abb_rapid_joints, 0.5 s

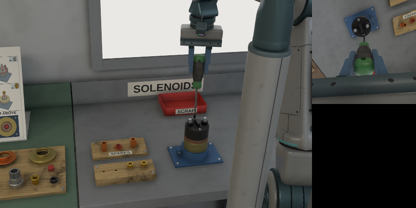R joints 7 14 28 92 -7 75 -152, 514 126 281, 0 0 -100, 11 99 0, 31. Torso joints 496. Base. Camera -545 326 730, 88 -7 -47, -6 -100 3
MoveAbsJ [7.0,14.2,27.6,92.0,-6.9,75.2,-151.9], vmax, fine, tool0;
g_MoveTo 31.5;
Set_torso [496.1];
Set_base [0.0,0.0,0.0];

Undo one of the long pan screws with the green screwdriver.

MoveAbsJ [1.7,13.8,21.2,91.1,-5.0,76.1,-106.0], vmax, fine, tool0;
g_MoveTo 21.8;
Set_base [0.1,0.0,0.0];
